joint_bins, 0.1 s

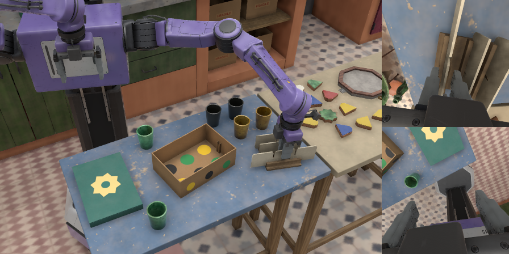R joints 148 9 73 90 113 107 -143, 355 50 346, 0 0 -100, 0 -100 0, 94. L joints 117 72 45 58 -45 -94 -79, 479 649 62, 0 0 -100, -100 -3 0, 22. Torso joints 741. Base. Camera 1323 226 1010, -72 10 -68, 14 99 -1

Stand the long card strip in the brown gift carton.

128 128 128 128 128 128 128 255 127 128 128 127 128 128 128 0 128 128 128 128
